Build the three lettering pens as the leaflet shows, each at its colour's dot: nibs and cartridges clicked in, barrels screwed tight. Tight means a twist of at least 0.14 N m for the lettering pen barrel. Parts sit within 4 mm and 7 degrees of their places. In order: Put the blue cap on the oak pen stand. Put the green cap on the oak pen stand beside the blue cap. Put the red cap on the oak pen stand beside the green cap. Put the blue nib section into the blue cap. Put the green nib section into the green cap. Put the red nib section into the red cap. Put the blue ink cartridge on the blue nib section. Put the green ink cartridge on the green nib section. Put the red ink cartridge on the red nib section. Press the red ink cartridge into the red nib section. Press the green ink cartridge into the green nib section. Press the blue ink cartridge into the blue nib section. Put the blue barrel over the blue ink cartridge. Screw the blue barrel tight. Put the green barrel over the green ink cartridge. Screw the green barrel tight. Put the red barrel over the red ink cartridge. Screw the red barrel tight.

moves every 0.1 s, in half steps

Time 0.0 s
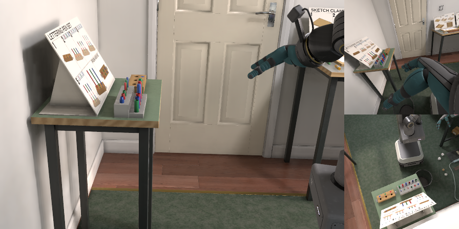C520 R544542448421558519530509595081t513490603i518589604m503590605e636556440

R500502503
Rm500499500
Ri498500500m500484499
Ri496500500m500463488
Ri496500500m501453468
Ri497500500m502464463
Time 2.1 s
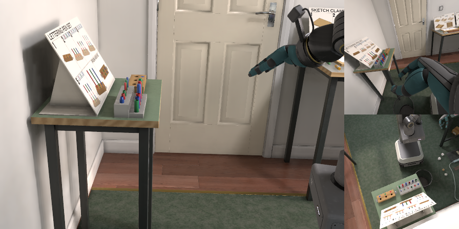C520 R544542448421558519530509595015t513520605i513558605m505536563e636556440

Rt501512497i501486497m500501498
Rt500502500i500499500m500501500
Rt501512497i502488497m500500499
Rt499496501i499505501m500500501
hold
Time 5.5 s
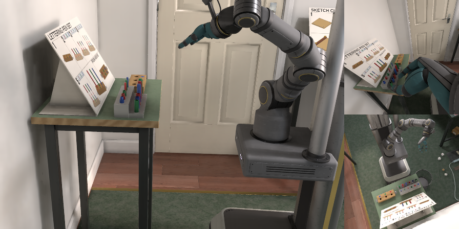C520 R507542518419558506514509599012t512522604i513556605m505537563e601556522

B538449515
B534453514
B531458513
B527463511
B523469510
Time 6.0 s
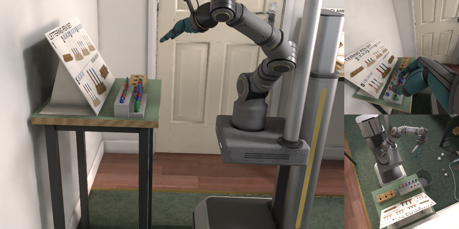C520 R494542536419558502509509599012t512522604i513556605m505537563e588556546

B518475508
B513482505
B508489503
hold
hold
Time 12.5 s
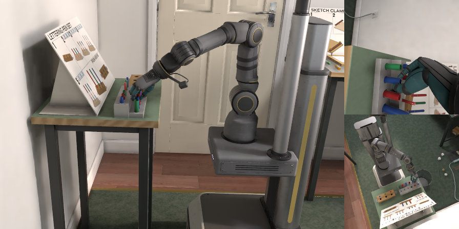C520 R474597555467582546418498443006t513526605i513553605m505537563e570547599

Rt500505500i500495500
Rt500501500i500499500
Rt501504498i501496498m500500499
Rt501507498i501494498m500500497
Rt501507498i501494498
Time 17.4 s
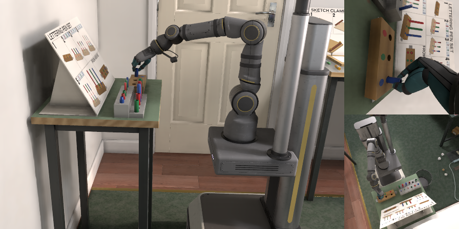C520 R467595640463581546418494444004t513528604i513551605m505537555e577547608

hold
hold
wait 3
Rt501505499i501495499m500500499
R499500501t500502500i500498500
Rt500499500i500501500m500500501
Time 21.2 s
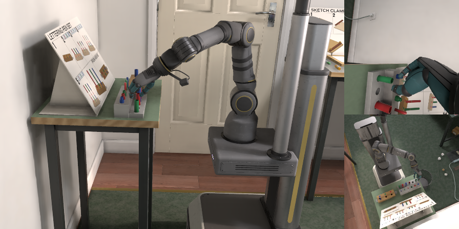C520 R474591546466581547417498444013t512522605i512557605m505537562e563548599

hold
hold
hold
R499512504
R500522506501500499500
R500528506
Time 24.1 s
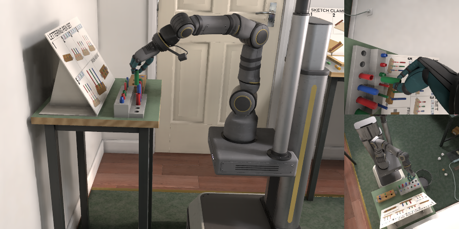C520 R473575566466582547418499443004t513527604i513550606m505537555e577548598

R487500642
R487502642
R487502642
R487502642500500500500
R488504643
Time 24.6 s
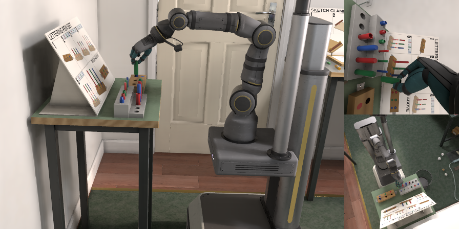C520 R470575595467582546417498444004t513527604i513550606m505537555e582548600

R487508642
R486524636
R488548623
R491568599
R495578564500502500500
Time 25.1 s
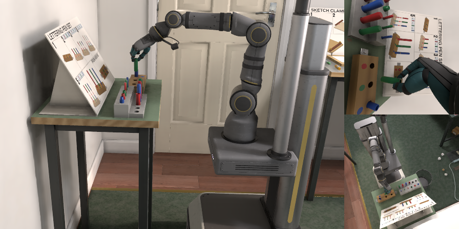C520 R468581622467582546418498443004t513527604i513550606m505537555e580547604

R497564533
R499540513
hold
hold
R500504500
hold
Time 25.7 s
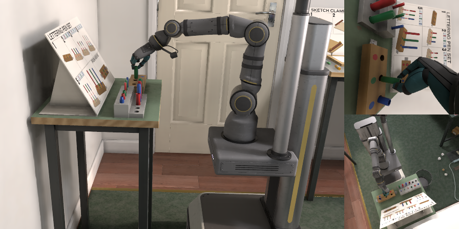C520 R467588626467582546417498444004t513527604i513550606m505537555e579547604

hold
R497506500500500503500
R496510499502500507500
R496514499
R499518499500500506500
R500524500
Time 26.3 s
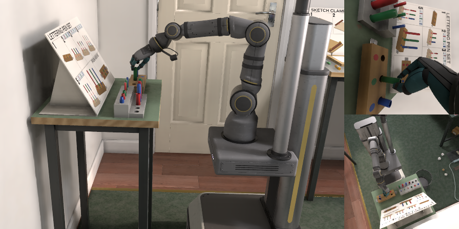C520 R467590626464581547417496444004t513527604i513550606m505537555e580547604

R500528500
R499532501
R499530501
R499522501
hold
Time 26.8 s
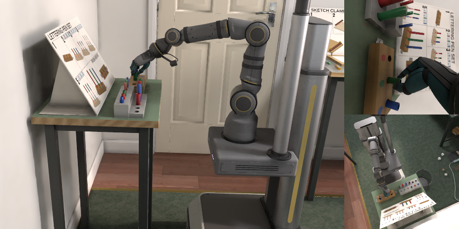C520 R467595626464581547417495444004t513527604i513550606m505537555e580547604

hold
hold
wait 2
R500504500
hold
hold
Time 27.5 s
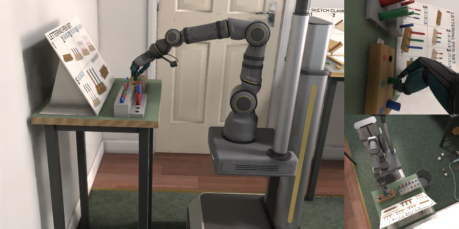C520 R467596626464581547417495444004t512527604i513550606m505537555e580547604

R497504500
hold
hold
hold
Rt502505499i501494498m500500499
R500502500t500502500i500498500
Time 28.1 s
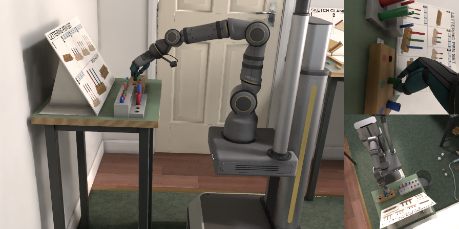C520 R467596626464581547417495444004t512527604i513550606m505537555e580547604

Rt500499500i500501500m500500501
Rt500499500i500502500m500500501
R499502501t500498500i500502500
Rt500498500i499503500
Rt500495500i499506500m500500501
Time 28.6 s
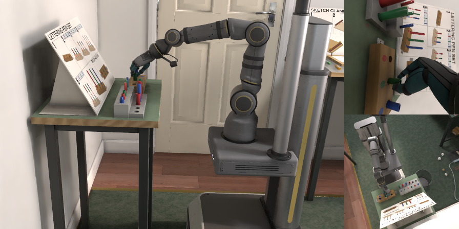C520 R467595626464581547417495444008t512525605i513553606m505537556e580547604

Rt501496500i500505500m500500502
Rm500501503
Rm500501503
R500490500m500500502
R500468500m500500502
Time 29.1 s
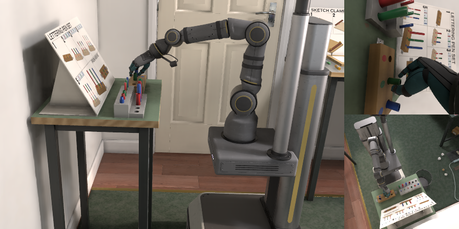C520 R467595626464581547417495444014t513521605i513558606m506538559e580547604

R502444483
R505430455m500500502e512502481
R509436421500498497500t500501500i500499500
R512456395
R514478381498498496500m500499501
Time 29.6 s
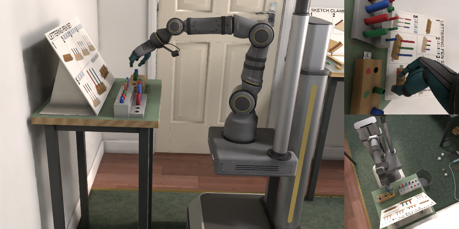C520 R468583615464581546418496444014t513521605i513558606m506538561e583548601

R515494374
R515500371
R515502371500500497500
R514504372498500496500
R515506374
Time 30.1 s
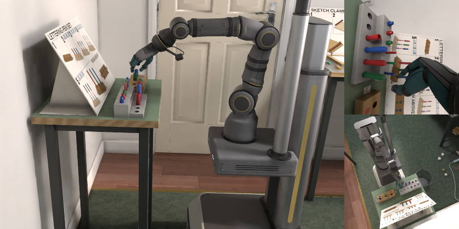C520 R471582588466582546417498444013t513522605i513557606m506537562e585548597

R514514375
R515528379497498497500
R513544399
R510556432e484500490
R503550465e493500490
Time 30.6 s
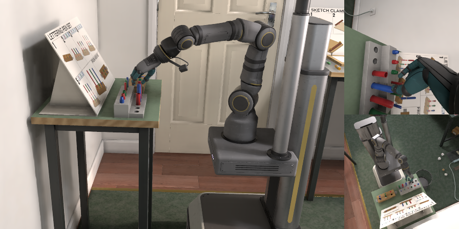C520 R475587565467583545418498443013t513522605i513557606m506537562e581548595

R500534486
R498516496500500500500
hold
hold
hold
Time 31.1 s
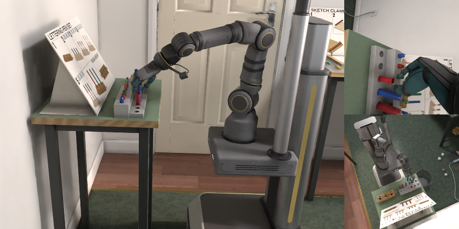C520 R475591563467583545418498443013t513522605i513557606m506537562e580548594

R497514503
R497524503
R497530503
R499528501t500503500i500495500
R499522501t500505500i500493500
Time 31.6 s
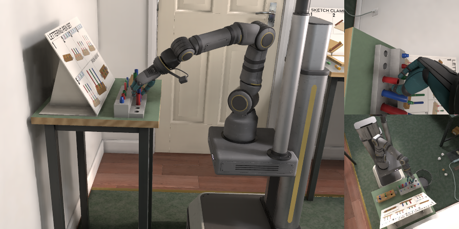C520 R474595564467583545418498443010t513523605i513555606m506537562e580548594

R499514501t500505500i500493500
Rt500505500i501492500
R499506501i501495500
Rt500504499i501494498
Rt501507497i501491496m500500497
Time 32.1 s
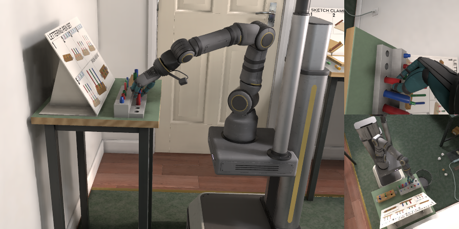C520 R474596564467583545418498443005t512526605i513550606m506537562e580548594

hold
Rt501510497i501490497
Rt501510498m500500497
R499502501
hold
Rm500500497
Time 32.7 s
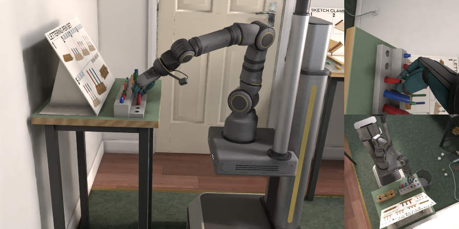C520 R474596564467583545418498443004t512526605i513549606m506537557e580548594

R499492501
R499474501
R499448501
R499426501
R496408510
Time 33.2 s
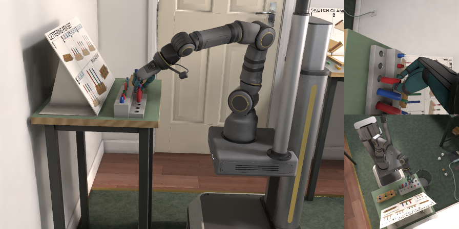C520 R474589564467583545418498443004t512526605i513549606m506537555e580548595

R495396526
R491400550
R488418580
R484444604
R480470619501502501500
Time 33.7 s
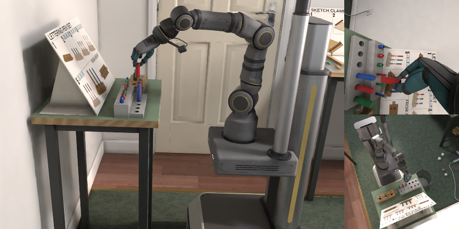C520 R473570574467583545418498443004t512526605i513549606m506537555e580548597

R479488626
R479500629
R481512628
R482530624
R483556608
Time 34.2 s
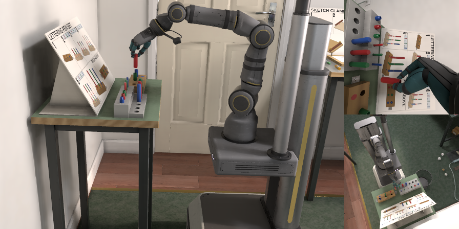C520 R469570600467583546418498443004t512526605i513549606m506537555e581548599

R487584584
R490596554
R495590528
R499566513
R499538504
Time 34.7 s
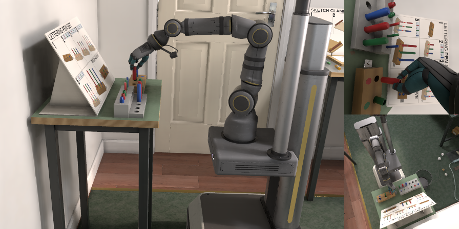C520 R467586612467583546417498444004t512526605i513549606m506537555e581548600

R500518503
hold
Rt502510497m500501499
hold
hold
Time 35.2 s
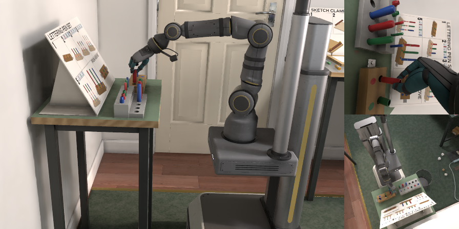C520 R467588612467582546417498444004t513526605i513549606m506538554e581548600

R497506500500500503500
R497510500500500506500
R499514499
R500516500
R500522500
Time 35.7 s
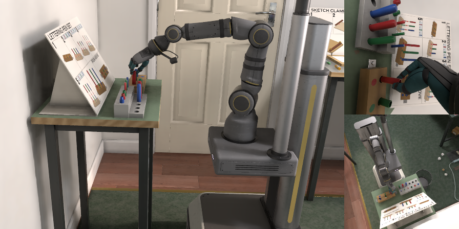C520 R467590612465582546417496444004t513526605i513549606m506538554e581548600

R499528501
R499532501
R499530501
R499522501
R500514500
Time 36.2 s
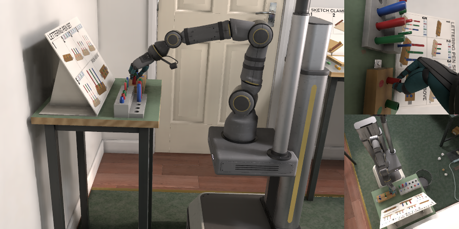C520 R467595612465582546417496444004t513527605i513549606m506538554e581548601

hold
hold
hold
R499502501t501507499i501493498
R499500501t500502499i500498499
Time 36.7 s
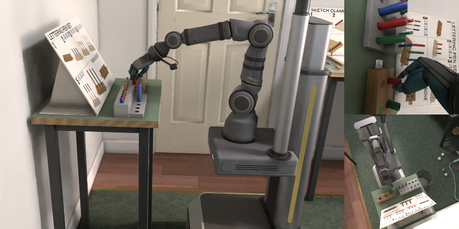C520 R467595612465582546417496444005t513526605i513549606m506538554e581548601

Rt500499500i500501500
Rt500499500i500501500
Rt500498500i500502500
Rt500498500i499502500
Rt500495499i499507499m500500501
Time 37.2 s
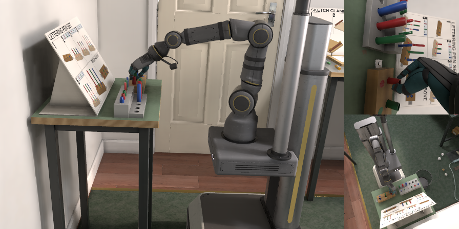C520 R467595612465582546417496444009t513523605i513552606m506538554e581548601

Ri500507499m500499504
Rt500498500m500500504
Ri500502500m500499505
R499490499m499499504
R498466496m499500502
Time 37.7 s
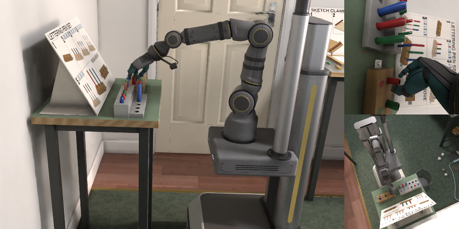C520 R467594612465582546417496444014t513521605i513558605m505536560e581548601

R497446477m500500502
R497436448m500500502
R494446414501500501500t500501500i500498500m500500502e498502479
R493464391
R491484379503500500500t500501500
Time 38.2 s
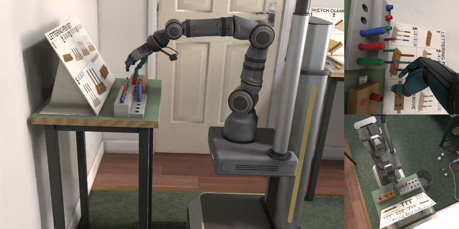C520 R466583598465581547417496444013t513521605i513557606m505536562e581548598

R491496373
R490500372503500500500
R490504372
R490504372
R491504370500500500500
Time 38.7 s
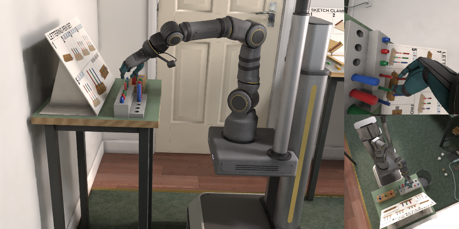C520 R464583571465580549417498444012t513522605i513557605m505537562e573547598

R491506373
R490512374501500501500
R489524393
R491538420
R496538452
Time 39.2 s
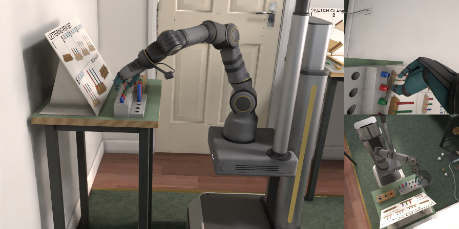C520 R462587548465580549417499444012t513522605i513557605m505537562e550552602

R498528479
hold
hold
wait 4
R500500503
hold
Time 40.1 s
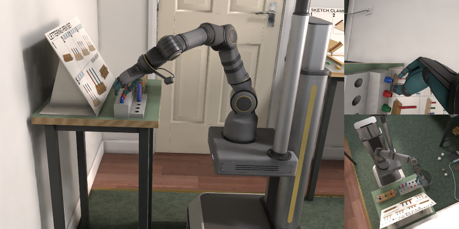C520 R462589546465580549417498444012t513522605i513557605m505537562e548553601

hold
hold
R500516503
R500528503
R500536503499498499500
R500534503t500503500i500497500
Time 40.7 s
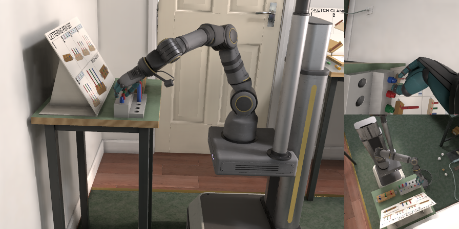C520 R462592547465580549417498444012t513522605i513557605m505537562e549552601

R499524501t500505500i500494500
R500516500500500500500
R500508500t500505500i501494500
Rt500505500i501494500
Rt500502499i500497499
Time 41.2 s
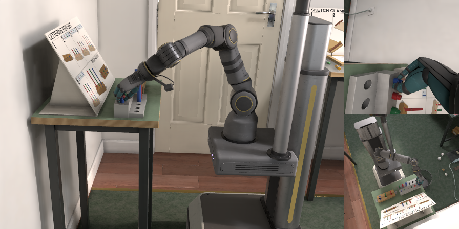C520 R462595547465580549418498443005t513527605i513551606m505537562e549552601

Rt501506498i501493497m500500498
Rt501507498i501493497m500500497
Rt500508498i501492498
Rm500500497
Rt501508498
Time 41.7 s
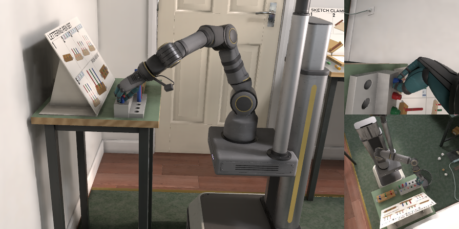C520 R462595547465580549418498443004t512527605i513550606m505537559e549552601

Rm500500497
hold
R499490501
R499472501m500500498
R500450500
R501438501
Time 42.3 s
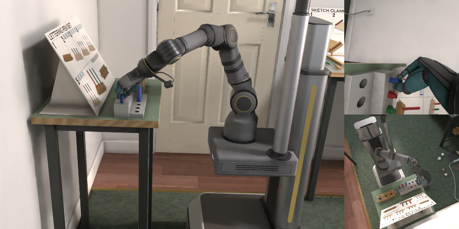C520 R462591547465580549418498443004t513527605i513550606m505537555e549552601

R502428507
R500422517
R501424542
R503438578
R504458609
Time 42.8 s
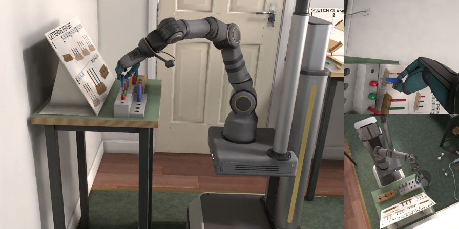C520 R463576552465580549418498443004t513527605i513550606m505537555e553551602

R507478626499500499500
R506494633
R505502634
R505502634
R506500636
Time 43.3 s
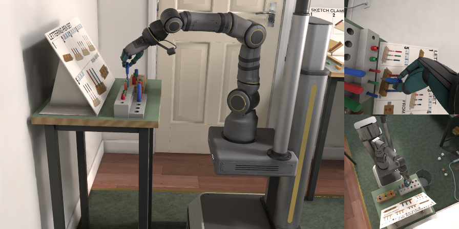C520 R464573579465580548418499443004t513527605i513550606m505537555e574548597

R508500637497502500500
R508500637
R506502636
R506502636
R505504637500500497500
